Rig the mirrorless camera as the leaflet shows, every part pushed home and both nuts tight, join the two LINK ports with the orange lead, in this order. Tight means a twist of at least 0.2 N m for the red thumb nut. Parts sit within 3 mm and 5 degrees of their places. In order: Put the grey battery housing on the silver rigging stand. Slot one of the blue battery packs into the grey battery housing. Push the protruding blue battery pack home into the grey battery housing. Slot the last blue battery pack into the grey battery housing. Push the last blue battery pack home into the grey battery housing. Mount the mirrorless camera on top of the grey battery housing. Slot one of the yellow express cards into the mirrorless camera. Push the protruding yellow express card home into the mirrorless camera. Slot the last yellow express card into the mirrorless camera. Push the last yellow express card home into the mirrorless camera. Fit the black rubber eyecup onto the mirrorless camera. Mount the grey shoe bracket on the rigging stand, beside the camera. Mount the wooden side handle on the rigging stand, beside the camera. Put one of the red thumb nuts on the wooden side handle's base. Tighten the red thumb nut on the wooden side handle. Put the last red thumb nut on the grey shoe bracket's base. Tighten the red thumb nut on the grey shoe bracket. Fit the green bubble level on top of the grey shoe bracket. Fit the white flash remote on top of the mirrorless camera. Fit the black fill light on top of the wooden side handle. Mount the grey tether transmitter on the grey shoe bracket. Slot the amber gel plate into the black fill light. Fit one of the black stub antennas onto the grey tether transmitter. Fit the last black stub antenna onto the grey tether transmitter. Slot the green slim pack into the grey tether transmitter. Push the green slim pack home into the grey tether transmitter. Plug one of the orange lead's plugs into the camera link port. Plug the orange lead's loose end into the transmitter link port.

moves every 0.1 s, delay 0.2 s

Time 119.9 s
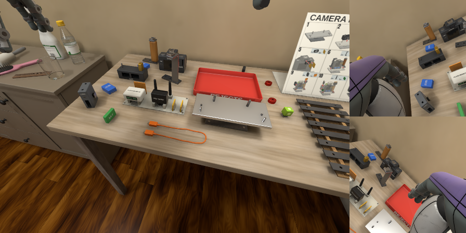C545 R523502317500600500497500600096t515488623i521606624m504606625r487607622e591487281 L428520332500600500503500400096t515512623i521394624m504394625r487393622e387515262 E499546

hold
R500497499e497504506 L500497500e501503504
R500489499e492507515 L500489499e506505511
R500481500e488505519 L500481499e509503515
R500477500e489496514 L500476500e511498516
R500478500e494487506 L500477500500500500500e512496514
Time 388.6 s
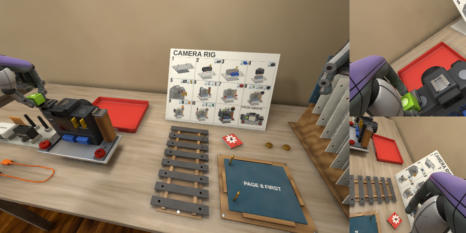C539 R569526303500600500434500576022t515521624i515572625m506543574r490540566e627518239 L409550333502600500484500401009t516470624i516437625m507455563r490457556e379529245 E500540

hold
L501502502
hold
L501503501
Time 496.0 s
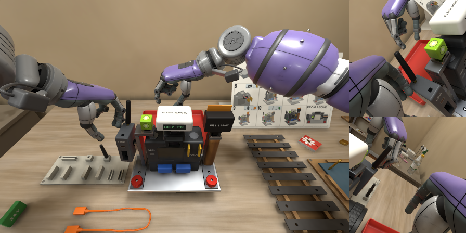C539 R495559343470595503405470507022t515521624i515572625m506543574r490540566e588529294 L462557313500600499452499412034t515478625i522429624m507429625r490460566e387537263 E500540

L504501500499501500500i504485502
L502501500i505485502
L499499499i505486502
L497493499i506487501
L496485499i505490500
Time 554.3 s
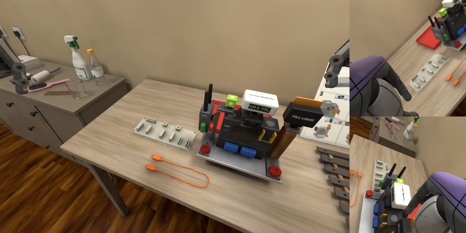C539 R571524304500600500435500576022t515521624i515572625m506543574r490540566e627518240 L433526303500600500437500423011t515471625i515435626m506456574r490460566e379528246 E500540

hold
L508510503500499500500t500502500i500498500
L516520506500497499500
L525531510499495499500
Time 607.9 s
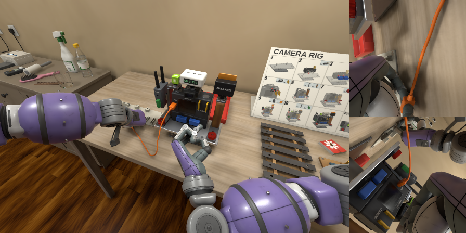C539 R518568325550473582415500552000t521544580i517548624m506544574r490540566e586568282 L454604366450571549417477449001t518466607i519444608m507455563r490458556e405538284 E500540

L505498503506500490500t500503500i500498499
L505498503507500490500t500503500i500497499
L505498503507500489500t500507500i499491500m500501504r500501503
L504497503506500490500t500507501i499490500m500501507r500501505e495509493
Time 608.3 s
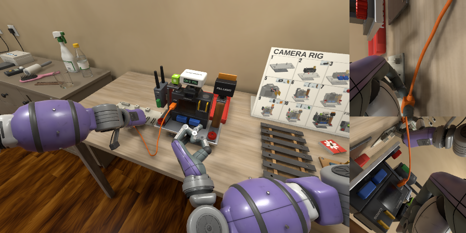C539 R518568325550473582415500552000t521544580i517548624m506544574r490540566e586568282 L456604368460573556415494448005t518469607i518442608m507455563r490458556e402542281 E500540

L503497502504500494500t499504500m500501507r500501506
L502496501t499500499m500500506r500501506
L500493500m500500504r500501505
L496488498
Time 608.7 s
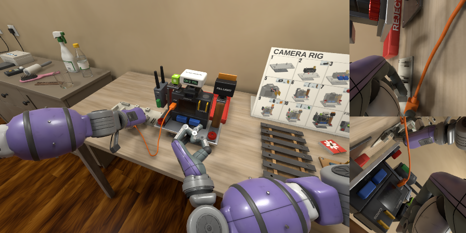C539 R518568325550473582415500552000t521544580i517548624m506544574r490540566e587568282 L458603369469573561415507448016t517475607i517432608m507457570r490459562e401545279 E500540

L492486496m500500502
L490487494
L493493496
hold
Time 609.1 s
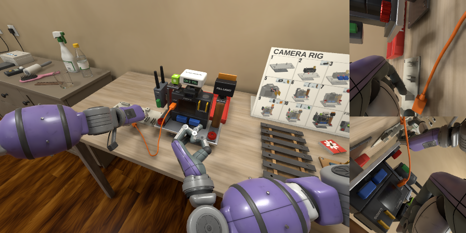C539 R518568325550473582415500552000t521544580i517548624m506544574r490540566e586568282 L456598368468573561415507448015t517474606i517432608m507457574r490460566e398541277 E500540

L500500500
hold
hold
hold
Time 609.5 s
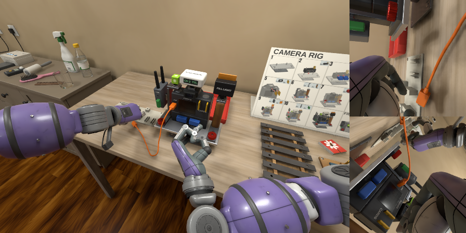C539 R518568325550473582415500552000t521544580i517548624m506544574r490540566e586568282 L455597367468573561415507448015t517474606i517432608m507457574r490460566e398541276 E500540

hold
hold
L501502500502499496500i500501500
L503504501504498493500
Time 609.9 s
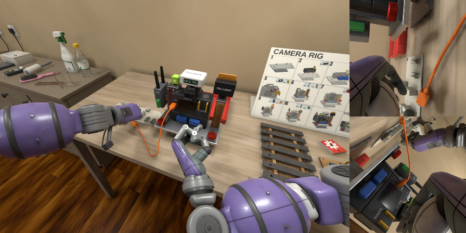C539 R518568325550473582415500552000t521544580i517548624m506544574r490540566e586568282 L455597367468573561415507448015t517474606i517432608m507457574r490460566e398541276 E500540

L504507502507496489500
L505509502508495488500
L503513501506497491500
L502514501504499496500
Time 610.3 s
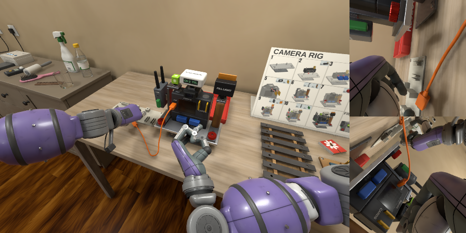C539 R518568325550473582415500552000t521544580i517548624m506544574r490540566e586568282 L456599368474572565419521445015t517474606i517433608m507457574r490460566e397550273 E500540

L501512500
L500509500500500499500
hold
L500502500500500500500
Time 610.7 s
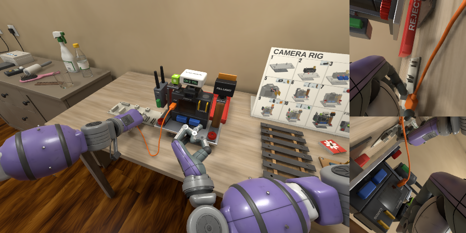C539 R518568325550473582415500552000t521544580i517548624m506544574r490540566e586568282 L457604368477570568421528445015t517474606i517433608m507457574r490460566e398555271 E500540

Lt501500501
hold
Lt502500501
hold
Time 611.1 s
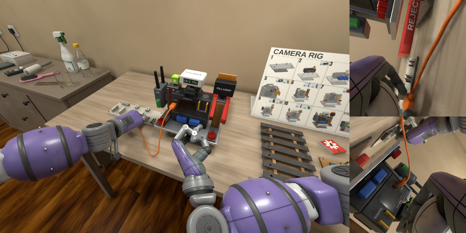C539 R518568325550473582415500552000t521544580i517548624m506544574r490540566e586568282 L457604368477570568422528445014t516474606i517433608m507457574r490460566e398555271 E500540

hold
hold
hold
Lt503499500
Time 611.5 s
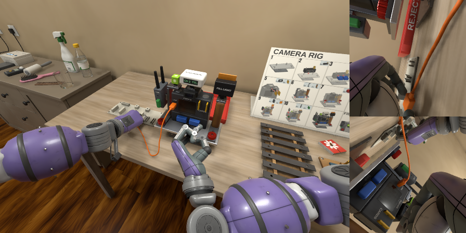C539 R518568325550473582415500552000t521544580i517548624m506544574r490540566e586568282 L457604368477570568422528445014t516474607i517433608m507457574r490460566e398555271 E500540

hold
L501502501499500502500
L503503502497500504500
L503503502496500505500
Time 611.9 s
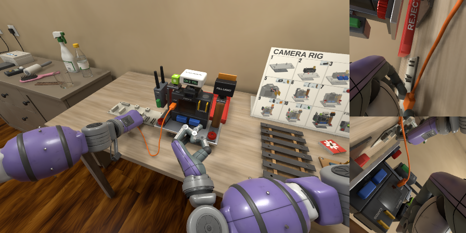C539 R518568325550473582415500552000t521544580i517548624m506544574r490540566e586568282 L457604368477570568421528445014t517474607i517433608m507457574r490460566e399555272 E500540

L502504501496500506500
L501504501496500506500e504490509
L500503500496500505500e503489508
L500503500t503500500
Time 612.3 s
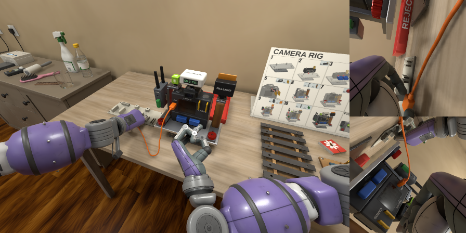C539 R518568325550473582415500552000t521544580i517548624m506544574r490540566e586568282 L458605369471571564420518444014t517473606i517433608m507457574r490460566e400551276 E500540

hold
Lt501501500i500499500
hold
Lt500498500i500502500
L499503500t499496500i500504500
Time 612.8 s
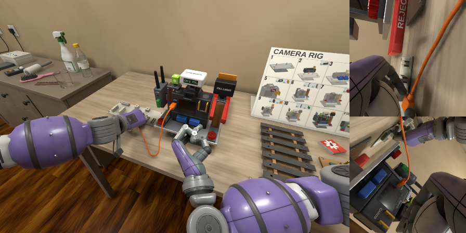C539 R518568325550473582415500552000t521544580i517548624m506544574r490540566e586568282 L458605369470572562419515443013t518473606i517433607m507457574r490460566e401549277 E500540

hold
L499502500t500496500i501504500
Li500505501
hold
Lt500502500i500501499
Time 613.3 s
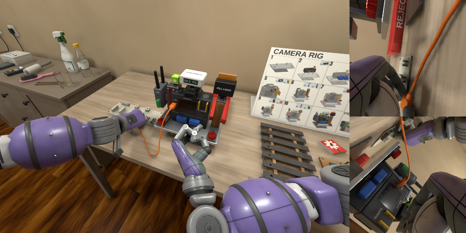C539 R518568325550473582415500552000t521544580i517548624m506544574r490540566e586568282 L458605368469572562419514443006t517469606i518438608m507457574r490460566e401549277 E500540

Lt501498499i501504497m500500498r500500499
Lm500500497r500500497
Lt501496499i501504498m500500497
Lt501496499i501505498m500500497r500500497
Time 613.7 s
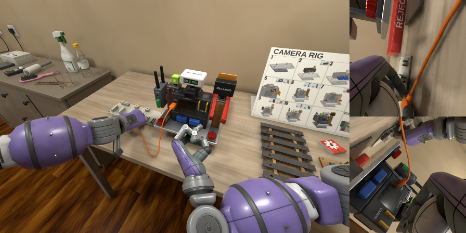C539 R518568325550473582415500552000t521544580i517548624m506544574r490540566e586568282 L458605368469572562419514443005t517468606i518440607m507457573r490460564e401549277 E500540

Lm500500497r500500497
Lm500500497
Lm500500497r500500497
hold
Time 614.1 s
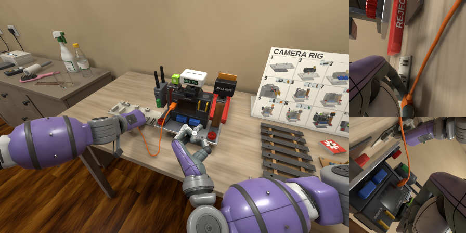C539 R518568325550473582415500552000t521544580i517548624m506544574r490540566e586568282 L458605368469572562419514443005t517467606i518439608m507457569r490460561e401549277 E500540

Lm500500497r500499497
hold
L500500500m500500497r500499498
L500498500
L500497500
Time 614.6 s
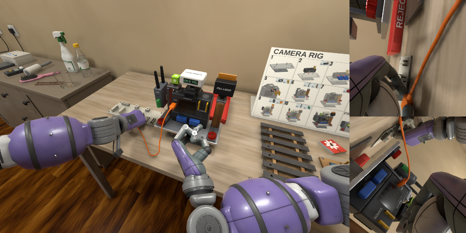C539 R518568325550473582415500552000t521544580i517548624m506544574r490540566e586568282 L458605368469572562419514443005t517467606i518439608m507457565r490459557e401549277 E500540

Lm500499499r500498499
hold
hold
L500498500
